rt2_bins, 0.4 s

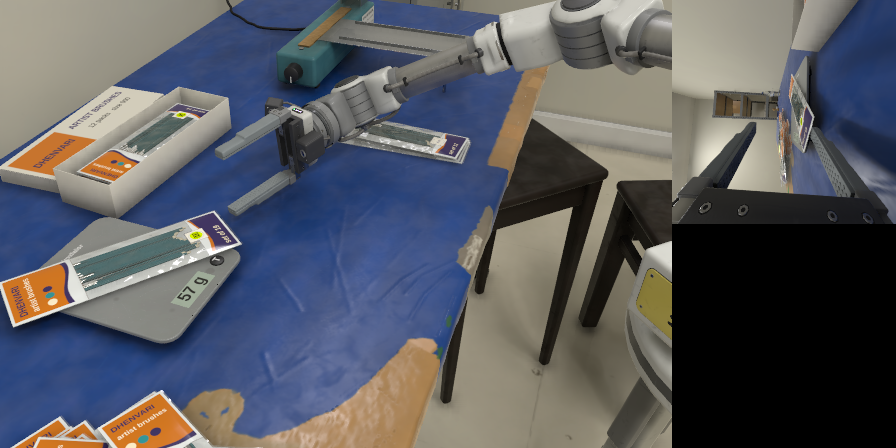R 478 472 71, -40 91 -9, 2 -9 -100, 80. Camera -263 641 552, 74 -32 -60, -39 -92 0

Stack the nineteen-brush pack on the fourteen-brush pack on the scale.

0 136 110 170 128 128 128 0
